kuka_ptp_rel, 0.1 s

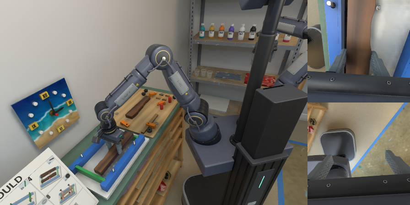R joints -19 -11 -16 100 -23 91 3, 312 -317 1136, 0 0 -100, 0 -100 0, 110. L joints 61 11 -41 96 12 57 37, 25 620 945, -1 0 -100, 63 78 0, 48. Torso joints 496. Base. Camera -591 507 1591, 82 -12 -56, -20 -98 -7

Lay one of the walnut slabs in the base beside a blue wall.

L: PTP_REL {A1 0.15, A2 0.29, A3 0.06, A4 0.23, A5 0.29, A6 -0.44, A7 -0.24}
L: GRIP(38.3)
